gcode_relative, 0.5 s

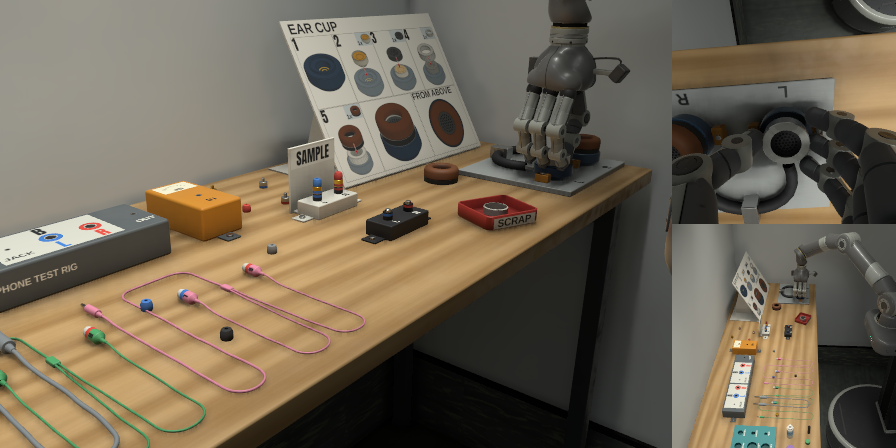R 455 -580 56, 0 0 -100, 21 98 0, 46, tips 0 -34 176, 30 30 178, 0 36 179, -30 30 178. Camera 108 540 326, 55 -76 -34, -81 -59 0

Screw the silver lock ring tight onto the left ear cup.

G91 G1 X-0.8 Y1.7 Z0.2 A0.2 B-0.1 C-57.9 S31.3
M100 (thumb) 0.0 -2.8 0.1
M100 (index) 0.0 1.4 -0.1
M100 (middle) 0.0 3.0 0.2
M100 (ring) 0.0 1.6 0.0
